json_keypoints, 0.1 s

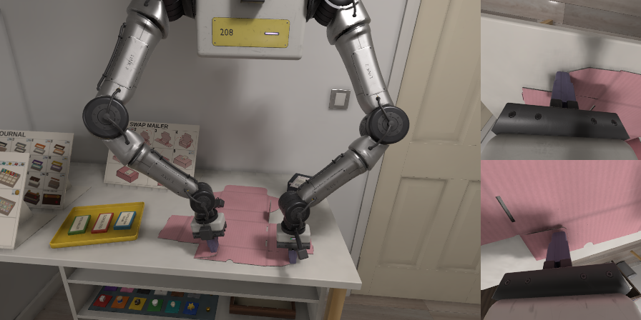R 211 -99 823, 3 20 -98, 16 97 20, 0. L 253 141 815, 1 8 -100, -16 -98 -8, 0. Base. Camera 911 -59 1401, -92 5 -38, 4 100 3
{"right": {"points": [207.6, -122.6, 940.1, 209.5, -108.2, 820.5, 212.7, -88.9, 824.6]}, "left": {"points": [251.1, 131.9, 934.3, 251.0, 131.5, 813.9, 254.2, 151.2, 815.5]}, "base": [0.0, 0.0, 0.000]}

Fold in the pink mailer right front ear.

{"right": {"points": [208.2, -123.0, 934.2, 210.1, -109.0, 814.6, 213.3, -89.3, 818.7]}, "left": {"points": [249.1, 126.5, 948.4, 249.1, 124.7, 828.0, 252.3, 144.4, 829.4]}}
